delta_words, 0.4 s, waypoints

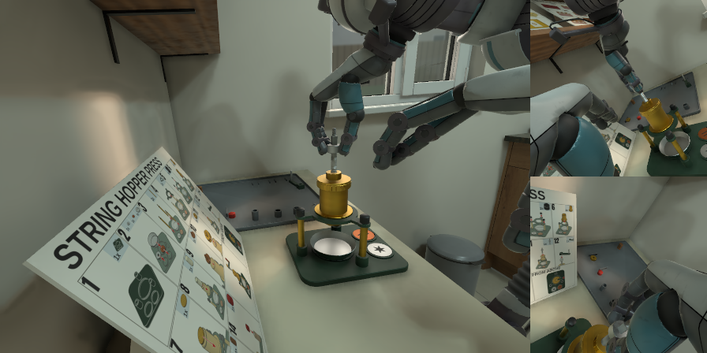R 131 92 467, -1 100 -1, -64 0 77, 18, tips 21 39 153, 34 77 155, 8 78 155. L 198 109 251, -27 90 35, 54 44 -71, 119, tips 21 14 152, 30 -130 154, 6 -130 154. Base. Camera 344, -2 30 95, 100 7 0

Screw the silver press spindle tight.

R left 1 tipaway 1 cw 21 close 15t502514496i499494498m500493498 L right 0 tipaway 0t500500500i500500500m500500500 B500500500
